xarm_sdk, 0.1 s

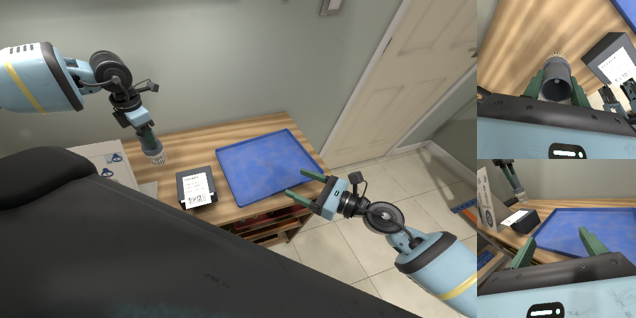R 465 -24 119, 27 93 -24, 96 -28 0, 85. L 399 448 182, 0 1 -100, -37 -93 -1, 48. Base. Head 23 52. Camera 140 29 584, 57 24 -78, 39 -92 0
right.set_servo_cartesian([465.3, -23.6, 118.6, -179.9, -75.9, 73.9])
right.set_gripper_position(653)
left.set_servo_cartesian([398.7, 448.1, 181.7, -179.7, 0.2, -21.7])
left.set_gripper_position(369)
base.move(0.0, 0.0, 0.0)
head.move(22.9, 51.6)

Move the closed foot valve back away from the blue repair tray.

right.set_servo_cartesian([465.1, -23.6, 118.3, -179.7, -75.9, 73.7])
left.set_servo_cartesian([390.3, 482.3, 171.6, -179.8, 0.3, -2.5])
left.set_gripper_position(295)
base.move(-0.1, -0.2, 0.0)
head.move(22.9, 51.5)
